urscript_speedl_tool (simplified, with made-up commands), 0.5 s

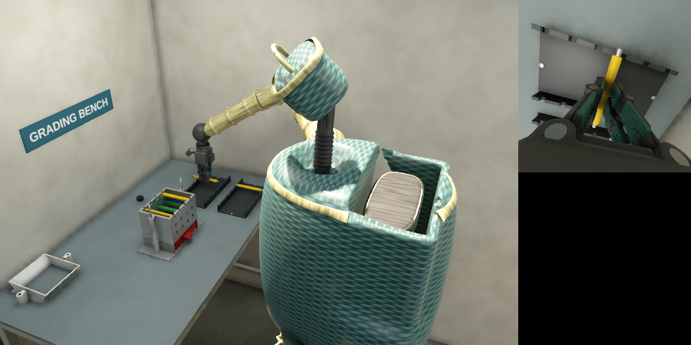R -264 1013 1730, 0 100 -1, 38 1 93, 13. Base. Camera 1084, 0 50 87, 100 1 0

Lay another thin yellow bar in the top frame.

speedl(in_tool([0.046, -0.196, -0.117, 0.00, 0.01, 0.00]), a=5)
rq_move(234)
set_base([0.000, 0.000, 0.000])
